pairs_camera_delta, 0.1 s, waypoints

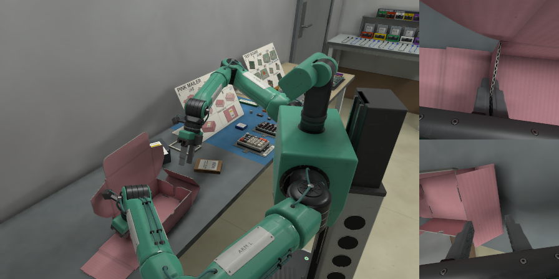R -92 84 1176, -21 97 15, 44 -5 90, 48. L -272 306 995, -31 69 66, 55 -43 71, 2. Base. Camera 812, 0 -86 -52

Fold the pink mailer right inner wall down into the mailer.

R: position x=+11 y=-10 z=+19 rotation rx=-2.8 ry=-0.6 rz=+1.1 | L: position x=-2 y=+4 z=+3 rotation rx=-0.8 ry=+0.5 rz=-1.0 grip=-2 | base forward=+0 left=+0 turn_left=+0.0
